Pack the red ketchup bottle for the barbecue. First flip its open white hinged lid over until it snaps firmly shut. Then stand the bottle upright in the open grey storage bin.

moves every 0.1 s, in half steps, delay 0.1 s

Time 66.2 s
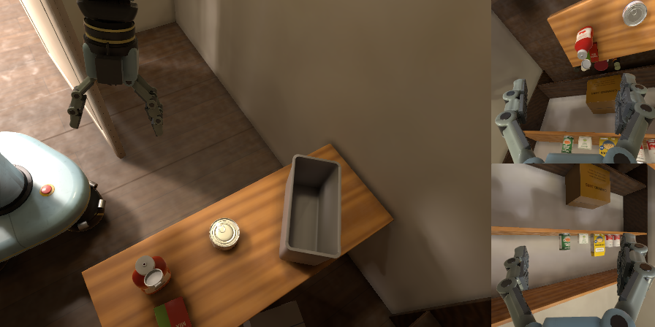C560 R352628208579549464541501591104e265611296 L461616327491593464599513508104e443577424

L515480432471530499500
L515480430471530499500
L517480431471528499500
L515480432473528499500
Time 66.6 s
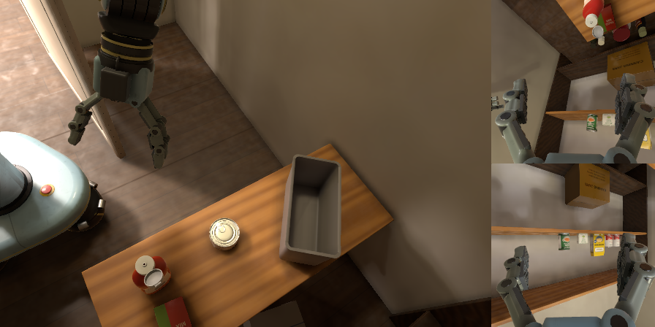C560 R353628209579549464541501591104e266612297 L465612313482584449598512484104e441585412

L515478432473528499500
L515478430473528499500
L517480429473528499500
L515480432474526501500
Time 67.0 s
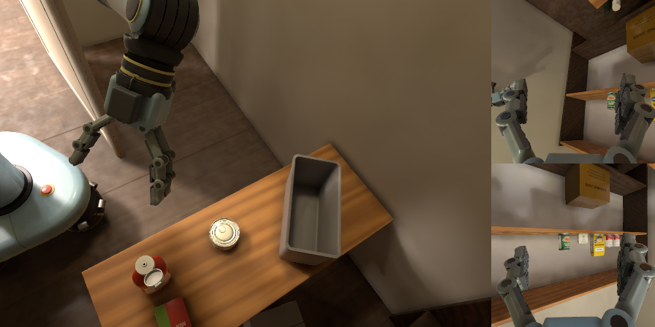C560 R352628209579549464541501591104e266612297 L468608299470574439592507462104e440589397

L514482444478522500500
L508486460485516499500
L506492476492508500500
L502496491496502499500
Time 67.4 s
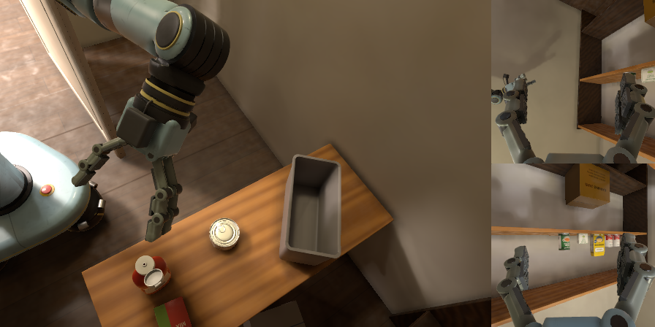C560 R353628209579549464541501591104e266612297 L471604288460565435585501448104e441588382

hold
hold
hold
R500502500 L500502500
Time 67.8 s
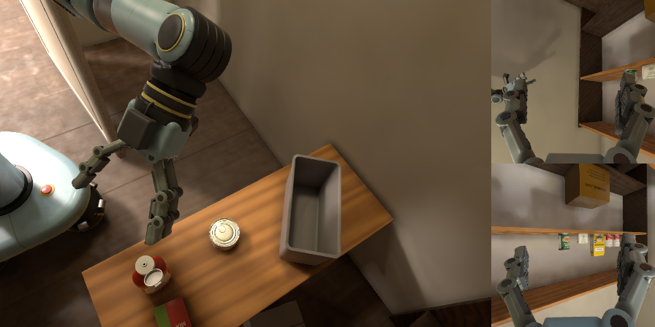C560 R352628209579549464541501591104e266612297 L471604288460564434585500448104e441588381

R500508500e500510500 L500510500e500508498
R500518500e500520500 L500520500e502520500
R500528500e500530500 L500528500e502530500
R500536500e500538498 L500534500e502538502
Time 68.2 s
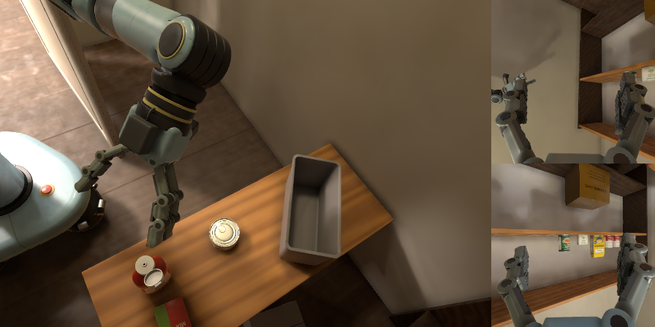C560 R352630209579549464541500591104e266614297 L471607288460564434586500448104e441590381

R500544502e498544500 L498542502e502544502
R498552502e498546500 L498552502e500548502
R500552500e500544500 L500552500e500546500
R500546500e500544498 L500546500e502544500
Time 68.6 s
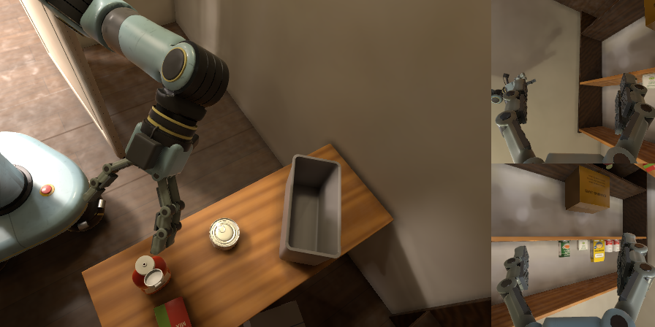C560 R352640209579549464541501591104e266622297 L471617288460564434585500448104e441599381

R500544500e500544498 L500544500500500500500e504544499
R498542500e498544498 L500542502e504544501
R498542500e498544498 L500542502e504544501
R500542502e500544498 L500542500e504544501
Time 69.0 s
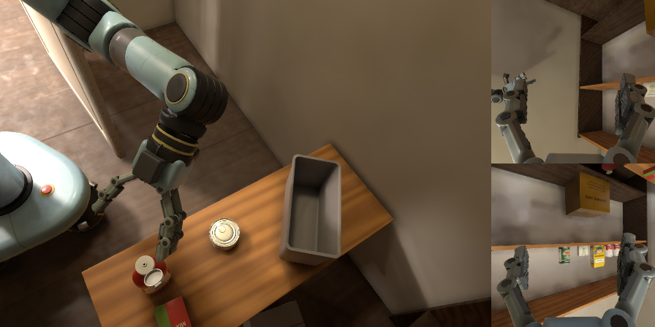C560 R352650209579549464541501591104e266631297 L471626288460564435585500448104e441608382

R500542502e500544498 L500542500e504544501
R500540500e500544498 L500540500e504544501
R498542500e497544496 L500542500e504544501
R500544500e498544498 L498544500e504544501
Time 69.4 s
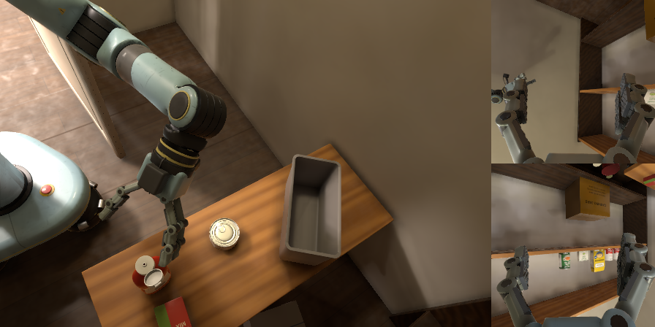C560 R352659209579549464541501591104e265640296 L472635288460564435585500448104e442617382

R500542500e500544498 L498542502e505544503
R500538500500500500500e497544496 L500540502e507542503
R498542502e498544498 L500542502e506544501
R498542502e498544498 L500542500500500502500e506544501
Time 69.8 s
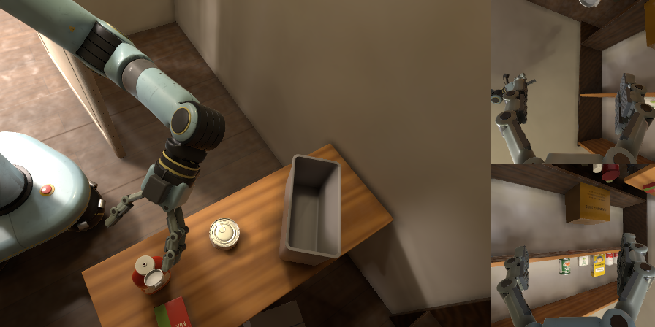C560 R352667209579549464541500591104e265649296 L471644288460564435585500448104e443626383

R500542500e497544496 L500540500e507544503
R500542500e497546496 L500540500500500500500e507544503
R500542500e497546496 L500544500e505546505
R498542500e497546496 L500544500e505546505
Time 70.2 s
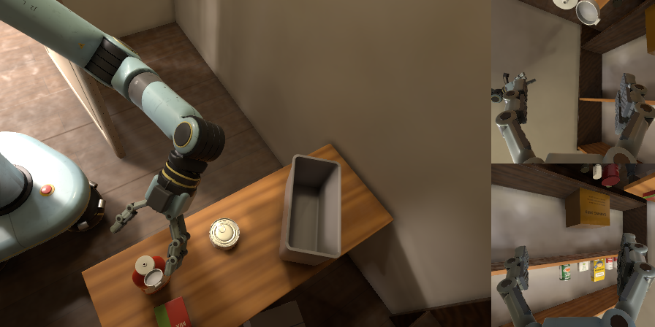C560 R352677209579549464541500591104e264659296 L471653288460564435585501448104e444635384

R500544500e497546496 L500544502e505544505
R500542500500500500500e497544496 L500542502e507544507
R500540500e497544496 L498540500e507544507
R500540500e497544496 L500542500e507544505
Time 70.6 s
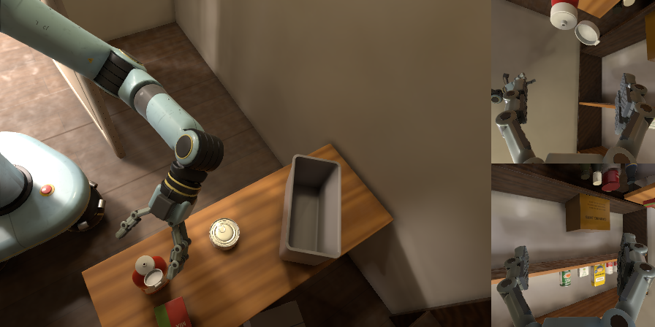C560 R352685209579549464541500591104e264668295 L472662288460564435585501448104e445645385

R500540500e497544496 L500540500e507542507
R500540500e495544497 L500540500e507542507
R500538500e495544495 L500536500e510540508
R500530500e493544493 L500530500e512538508
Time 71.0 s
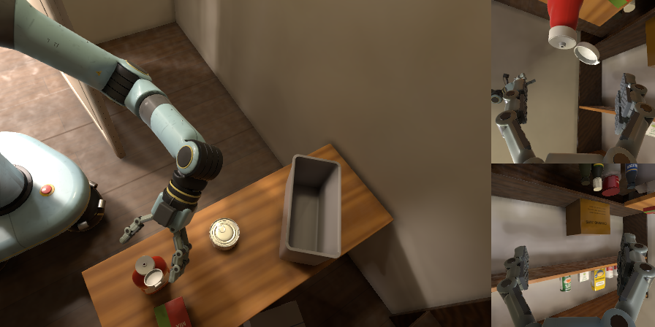C560 R352694209579550464541500591104e263677294 L471671288460565435585501448104e447653386

R500518500e495534493 L500518500e512528508
R500510500e495518497 L500508500e507514505
L500500500498500498500
R500500500
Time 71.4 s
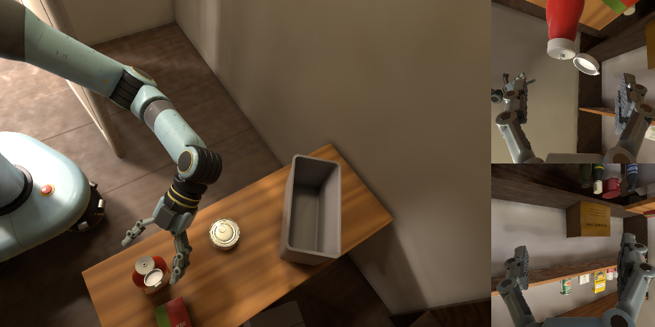C560 R353697209579549464541500591104e262684293 L471674288460564435585500448104e449659387

L500502502500500500500
L500502500
hold
L496506499
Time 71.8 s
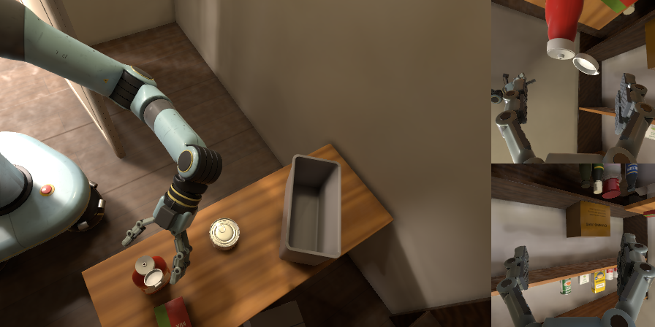C560 R353697209579549464541500591104e262684293 L472674288460564434585500448104e449659387

L491518496
L482534489
L473550477
L468552470
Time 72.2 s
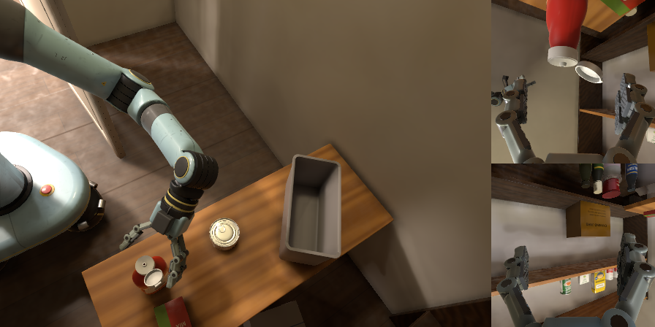C560 R353697209579549464541500591104e262684293 L469679286460564434585500448104e447661386

L466534472
L470508483
L476478503
L480460520
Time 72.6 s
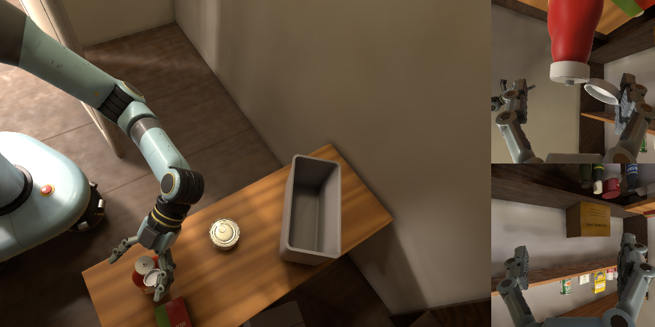C560 R353697209579549464541500591104e262684293 L463684281460564434586500448104e442667382

L481450528
L479454531
L476464535
L472480542
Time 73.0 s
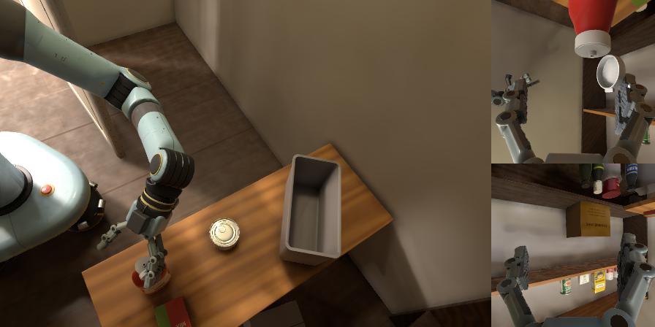C560 R353698209579549464541500591104e262684293 L458675287461564434586500448104e445664390

L470496545
L471508538
L481520526
L491528514
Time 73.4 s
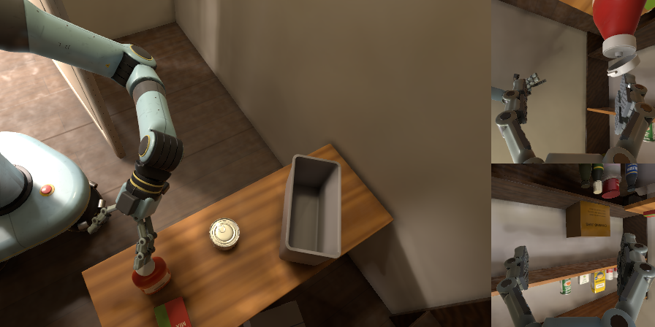C560 R353697209579549464541500591104e262684293 L452675295460564435585500448104e447657403

L497528505
L498522502
L500512500
hold
